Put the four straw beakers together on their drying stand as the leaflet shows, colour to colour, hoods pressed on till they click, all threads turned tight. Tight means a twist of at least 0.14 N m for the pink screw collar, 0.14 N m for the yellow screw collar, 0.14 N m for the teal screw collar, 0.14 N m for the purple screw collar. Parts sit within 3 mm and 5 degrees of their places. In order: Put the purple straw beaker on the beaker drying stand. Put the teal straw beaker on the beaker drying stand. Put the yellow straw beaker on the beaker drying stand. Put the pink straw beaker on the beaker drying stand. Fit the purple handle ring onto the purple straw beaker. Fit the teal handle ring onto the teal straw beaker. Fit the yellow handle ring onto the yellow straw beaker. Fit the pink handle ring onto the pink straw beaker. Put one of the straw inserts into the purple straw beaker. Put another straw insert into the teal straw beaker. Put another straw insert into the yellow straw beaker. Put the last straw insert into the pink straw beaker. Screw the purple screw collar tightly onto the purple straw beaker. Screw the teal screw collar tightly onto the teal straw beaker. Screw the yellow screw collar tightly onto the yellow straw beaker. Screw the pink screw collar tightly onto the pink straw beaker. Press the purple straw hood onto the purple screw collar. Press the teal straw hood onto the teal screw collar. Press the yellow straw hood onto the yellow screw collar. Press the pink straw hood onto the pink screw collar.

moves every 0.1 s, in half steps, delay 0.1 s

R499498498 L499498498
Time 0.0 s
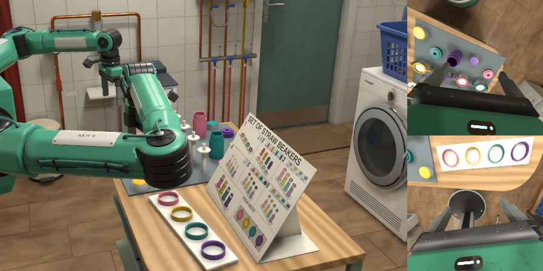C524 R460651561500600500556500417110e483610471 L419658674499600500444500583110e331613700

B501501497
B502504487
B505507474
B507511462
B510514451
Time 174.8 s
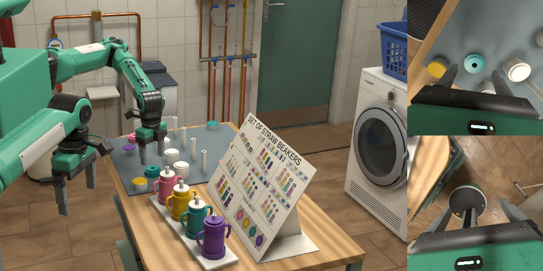C524 R431651497500600500471500404110e392610413 L457701643500600501561500579076e413625722

L497498499
hold
hold
hold
L498498496
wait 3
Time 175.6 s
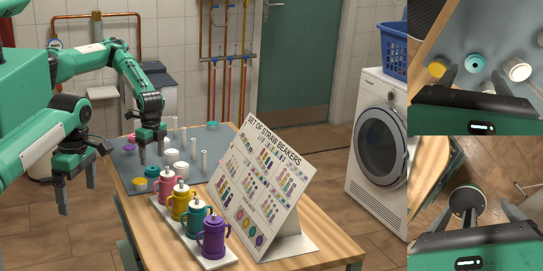C524 R431651497500600500471500404110e392610413 L457701643500600501561500579076e413625722

Re503508501 L500508500e504512498
L500520500
L498534501
L498538501
L497540499
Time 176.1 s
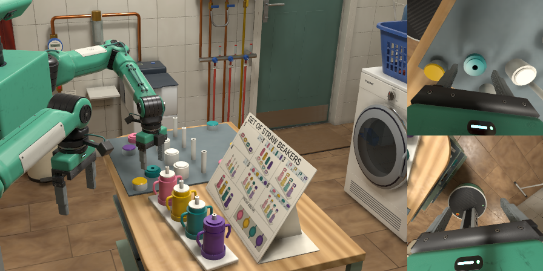C524 R431651497501600500471500404110e393611413 L457706643500600501561500579076e414628722

L499532498
L500522500
L498516501
hold
L497502499
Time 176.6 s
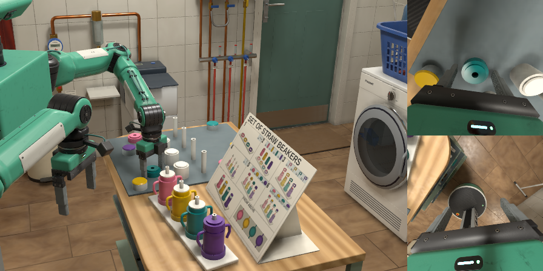C524 R431651497500600500471500404110e393611413 L457714643500600501561500579076e415630721

hold
hold
L500498500500500500460
L498498501500500500460
L498498501500500500460
L497500499500500500490
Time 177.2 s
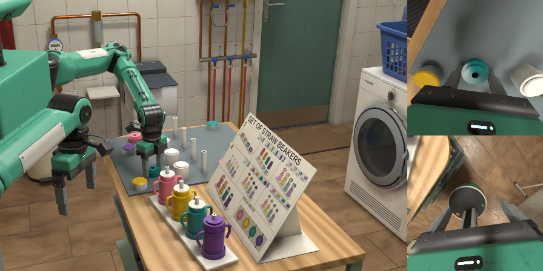C524 R431651497500600500471500404110e393611413 L457714643500600501561500579056e415630721

L497490499500500500490
L497474499502500499490
L499448498
L500420496500498500500
L507406483500490500500
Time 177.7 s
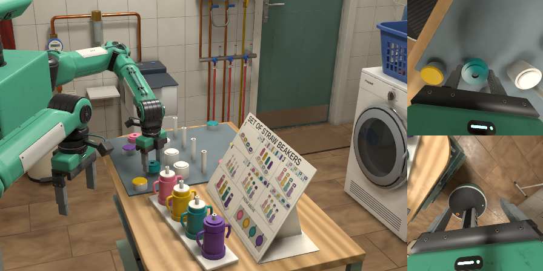C524 R431651497500600500471500404110e393611413 L457706643500600501561499579056e414629721

L518406461500480500500e540478481
L527416436500470500500e571480462
L536428419500460500500e588482448
L538442410498450501500
L540452406498440501500
